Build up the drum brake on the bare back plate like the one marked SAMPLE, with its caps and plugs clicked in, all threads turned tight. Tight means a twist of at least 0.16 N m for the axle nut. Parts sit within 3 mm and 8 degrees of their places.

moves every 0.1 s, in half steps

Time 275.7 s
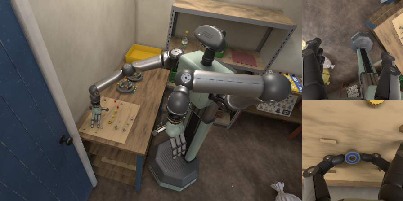C544 R416788477500600497498497400031t500474629i523600631m500523631r477603629e477680506 L534662350500600500448500585126t500576645i523426647m500426647r477426647e611587358

Rt500502500m500495500
Rt500498500m500499500
Rt500500499i500501499m500497498r500498502
Rt500502498i500498502m500495497r500494505
Ri500495504
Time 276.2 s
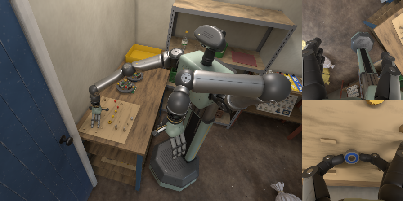C544 R416788477500600497498497400029t500474629i523599632m500521630r477601630e477680506 L534662350500600500448500585126t500576645i523426647m500426647r477426647e611587358

Rt500504499i500494505m500495499r500494505
Ri500494505m500495499r500494505
Ri500495504r500494505
Rt500504499m500494498r500493505
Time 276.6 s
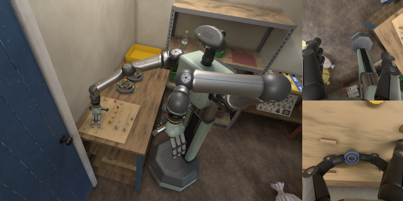C544 R416788477500600496498496400028t500475629i523593637m500520630r477594636e477680506 L534662350500600500448500585126t500576645i523426647m500426647r477426647e611587358

Ri500497502
hold
Rt500505498m500493497r500497502
R504498502502500500500t500507497m500489495r500496502
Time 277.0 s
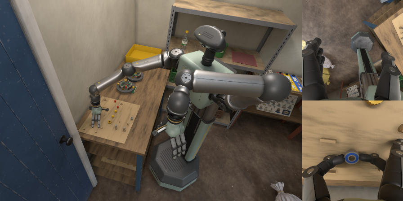C544 R416788477500600496498496400027t500475629i523590639m500520630r477590639e477680506 L534662350500600500448500585126t500576645i523426647m500426647r477426647e611587358

R504496502t500508497m500487495r500496503
R506494502t500508497i500499501m500487494r500495503
R506492504r500495503
R506486502t500508497r500498501
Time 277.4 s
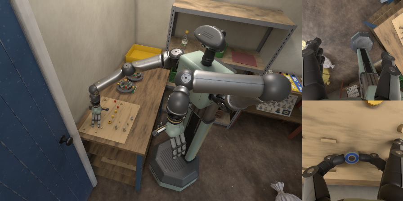C544 R416787477500600496498496400026t500476629i523589640m500519630r477587641e477680507 L534662350500600500448500585126t500576645i523426647m500426647r477426647e611587358

R504480502r500498501
R504466504t500509497r500498501
R506448506
R511430515
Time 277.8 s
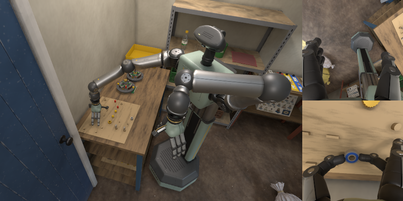C544 R416780477500600497498497400025t500476629i523589640m500519630r477584642e475675512 L534662350500600500448500585126t500576645i523426647m500426647r477426647e611587358

R518420531r500497501
R526414552
R535416572e509452598
R541426589r500497501e522444605
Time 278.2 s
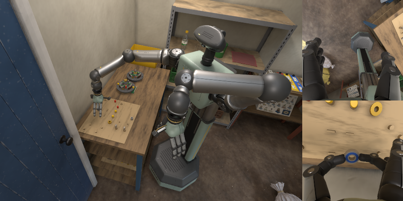C544 R421762488499600497498497400025t500476629i523589640m500519630r477581644e476665534 L534662350500600500448500585126t500576645i523426647m500426647r477426647e611587358

R547440601e530454604
R552460607e539474601
R552476609
R550488609
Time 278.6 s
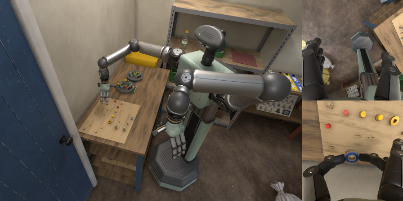C544 R429753508499600497498497400025t500476629i523589640m500519630r477579644e485658558 L534662351500600500448500585126t500576645i523426647m500426647r477426647e611587358

R550496611
R550498607
R550498609
R552498609
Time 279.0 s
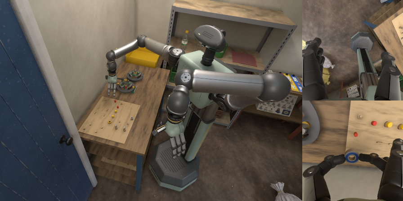C544 R441752536500600497498497400025t500476629i523589640m500519630r477579644e500657576 L534662351500600500448500585126t500576645i523426647m500426647r477426647e610587358

R550498607
R550498611
R550496609
R550496607
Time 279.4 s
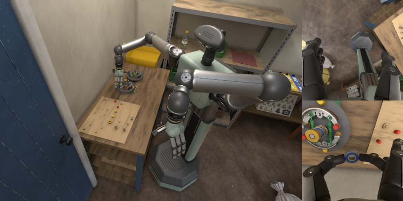C544 R451752561500600497498497400025t500476629i523589640m500519630r477579644e516655588 L534662351500600500448500585126t500576645i523426647m500426647r477426647e610587358

R550498607
R550498607e560494530
R552498611e560496526
R552498611e554494520
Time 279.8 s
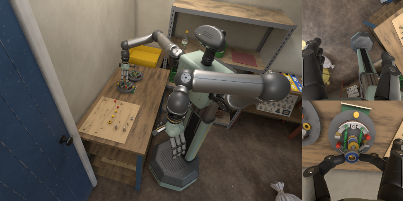C544 R461752582500600497498497400025t500476629i523589640m500519630r477579644e530653595 L534662351500600500448500585126t500576645i523426647m500426647r477426647e610587358

R550498611 L504498500
R550500607502500502500
R550502605
R548508603
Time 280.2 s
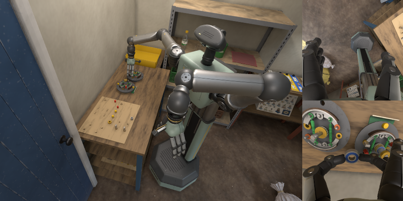C544 R473752609500600498498498400025t500476629i523589640m500519630r477579644e540651598 L534662351500600499448500585126t500576645i523426647m500426647r477426647e610587358

R545516593e508502501
R535522574e500510500
R526526556
R517520535
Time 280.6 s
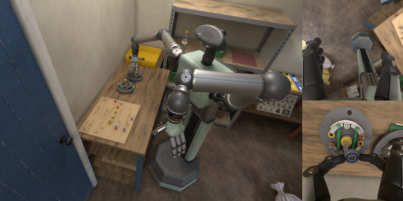C544 R480756627500600498498498400025t500476629i523589640m500519630r477579644e540651598 L534662351500600499448501585126t500576645i523426647m500426647r477426647e610587358

R511512517
R506502506
R504498502
R502498500
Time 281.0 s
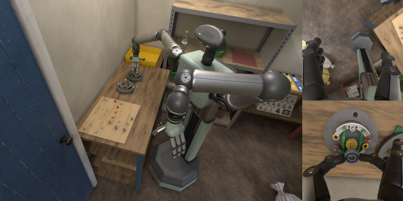C544 R482758629500600498498498400025t500476629i523589640m500519630r477579644e539652598 L534662351500600500448500585126t500576645i523426647m500426647r477426647e610587358

hold
hold
hold
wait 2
R504498496
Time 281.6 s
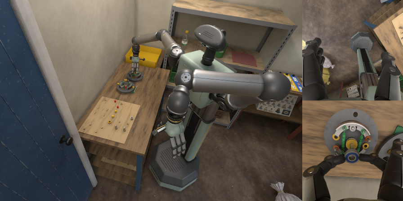C544 R481758629500600498498498400025t500476629i523589640m500519630r477579644e539652598 L534662351500600499448501585126t500576645i523426647m500426647r477426647e610587358

hold
hold
hold
R500500500
R498504500
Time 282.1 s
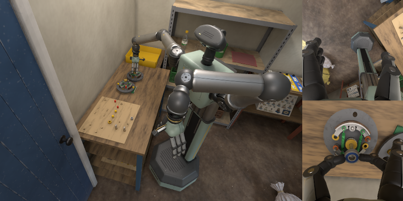C544 R481759629500600498498498400025t500476629i523589640m500519630r477579644e539652598 L534662351500600499448500585126t500576645i523426647m500426647r477426647e610587358

R500504500
R502504500
R502504498
R502504498
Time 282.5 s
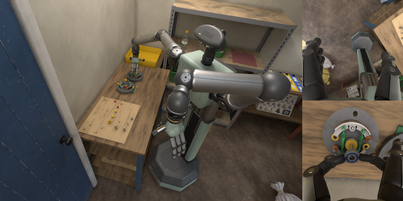C544 R481760629500600498498498400025t500476629i523589640m500519630r477579644e538653597 L534662351500600499448501585126t500576645i523426647m500426647r477426647e610587358

R502504498
hold
R504500500
hold
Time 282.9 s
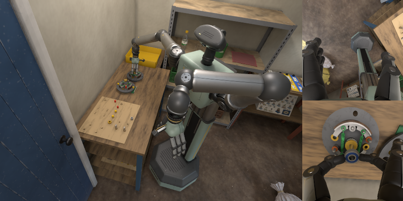C544 R481761629500600498498498400025t500476629i523589640m500519630r477579644e538653597 L534662351500600499448500585126t500576645i523426647m500426647r477426647e610587358

hold
hold
R502502498
R502508498
R502518500
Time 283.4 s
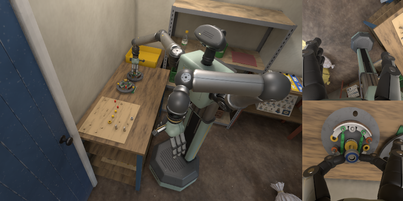C544 R481762629500600498498498400025t500476629i523589640m500519630r477579644e537653597 L534662351500600499448500585126t500576645i523426647m500426647r477426647e610587358

R502528500
R504532500
R502530500
R502522500500500502500
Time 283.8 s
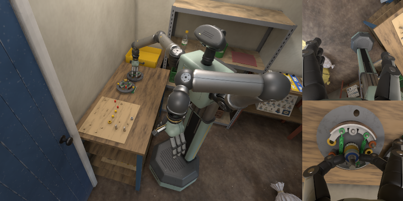C544 R481770629500600498498498400025t500476629i523589640m500519630r477579644e534656596 L534662351500600499448501585126t500576645i523426647m500426647r477426647e610587358

R502514500
R502506498
R502502498t500506497m500491497r500499501
Rt500502499m500497499r500499500
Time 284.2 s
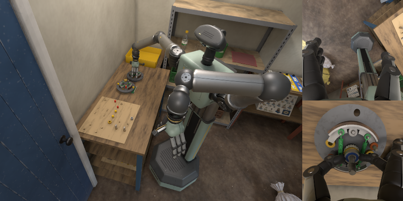C544 R481772629499600498498498400025t500476629i523589640m500519630r477579645e534656596 L534662351500600499448500585126t500576645i523426647m500426647r477426647e610587358

Rt500499500m500500501r500500499
Rm500501500r500501500
Rt500499500r500501500
R504498500t500499500m500501499
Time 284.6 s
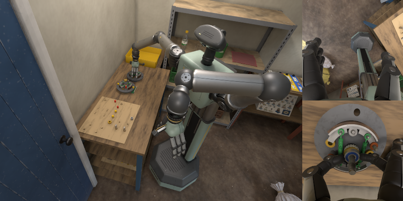C544 R481772629499600498498498400028t500475629i523589640m500521631r477579644e534656596 L534662351500600499448500585126t500576645i523426647m500426647r477426647e610587358

Rt500497500m500503499
Rt500494500i500504497m500507499r500507496
Rt500495500i500507495m500506500r500514492
Rt500498500i500510492m500504500r500514492
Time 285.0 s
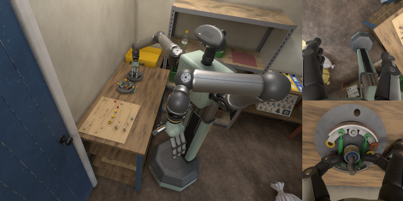C544 R481772629499600498498498400038t500471629i523593637m500527630r477588640e534656596 L534662351500600499448501585126t500576645i523426647m500426647r477426647e610587358

Ri500510492m500501500r500513491
Rt500501500i500504496r500511492
Ri500504497r500509493
Ri500504496
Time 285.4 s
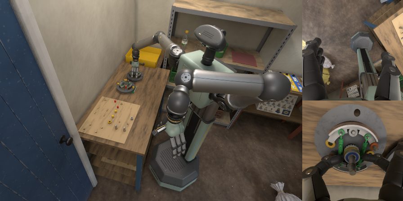C544 R481772629499600498498498400038t500471629i523597634m500527630r477600631e534656596 L534662351500600499448501585126t500576645i523426647m500426647r477426647e610587358

Ri500504496
hold
Ri500502498r500501499
Ri500505496
R502494500
R502490500
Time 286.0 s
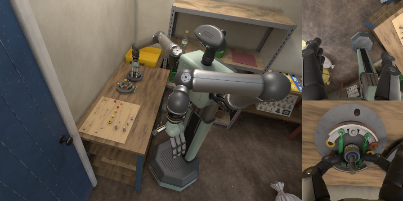C544 R481772629499600498498498400038t500471629i523599632m500527630r477602629e534656596 L534662351500600499448501585126t500576645i523426647m500426647r477426647e610587358

R504480498
R502470498i500502498
R504466500
R504468500
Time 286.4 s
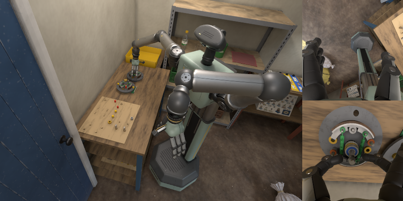C544 R481766629499600498498498400038t500471629i523601631m500527630r477602629e536654597 L534662351500600499448501585126t500576645i523426647m500426647r477426647e610587358

R502478500i500502498
R502486500
Ri500503497
R502496498
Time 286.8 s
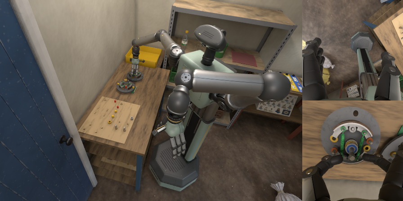C544 R481764629499600498498498400038t500471629i523601631m500527630r477602629e537653597 L534662351500600499448501585126t500576645i523426647m500426647r477426647e610587358

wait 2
Rm500500501
Rt500495506m500505506
Rt500483514m500520514
Rt500467517m500536516
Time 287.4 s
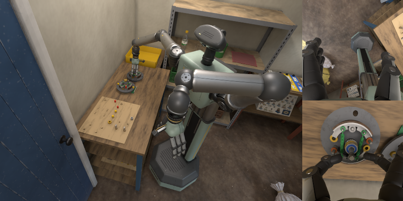C544 R481763629499600498498498400049t500467634i523600631m500533637r477602629e537653597 L534662351500600499448501585126t500576645i523426647m500426647r477426647e610587358

Rt500459511m500540510
Rt500471505m500528503
Rt500480499
Rm500504499
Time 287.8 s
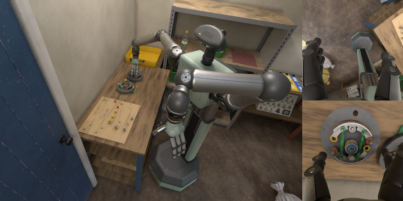C544 R481763629499600498498498400126t500425645i523600631m500573647r477602629e537653597 L534662351500600499448501585126t500576645i523426647m500426647r477426647e610587358

Rt500496499
Rt500501500i500502498m500499500
R502492498t500506500m500495500e504508500
R501482492t500509500m500492500e510504501
R500464476500498500500t500510500m500490500
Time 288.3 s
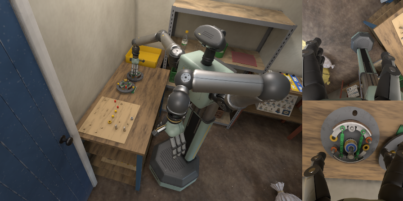C544 R481762628499600498498498400121t500430646i523600632m500569647r477602629e539654598 L534662351500600499448501585126t500576645i523426647m500426647r477426647e610587358

R497446460500494500500t500510499m500489499
R493436434500492500500t500508499m500489499
R490436411500488500500t500507499m500489500
R488448393500484500500t500506499m500489500e510472499
